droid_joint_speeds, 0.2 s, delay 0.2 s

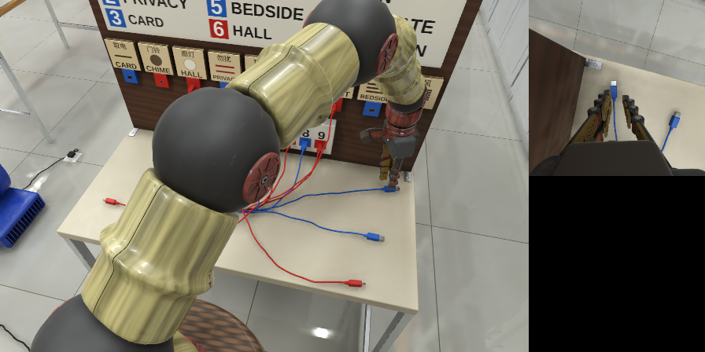R joints 30 51 25 58 -8 42 53, 674 -392 61, 2 -11 -99, -97 -23 1, 23. Torso joints 313. Camera -42 -175 820, 66 12 -74, 17 -99 -1

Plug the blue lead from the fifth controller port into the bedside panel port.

[0.00, 0.01, 0.00, -0.01, 0.00, 0.00, 0.00, 0.82, 0.000]
